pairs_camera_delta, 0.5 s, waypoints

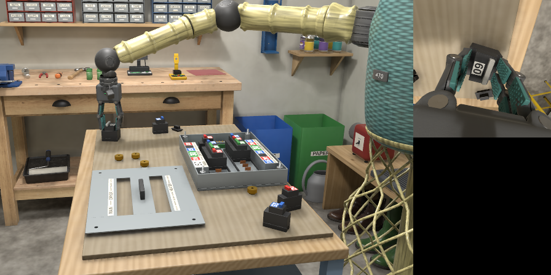R -351 -51 1622, -2 95 31, -100 -3 3, 48. Base. Camera 528, 2 -95 -31

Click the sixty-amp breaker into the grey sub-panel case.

position x=+0 y=+0 z=-1 rotation rx=+0.0 ry=-0.3 rz=-0.1 grip=-22 | base forward=+0 left=+0 turn_left=+0.0
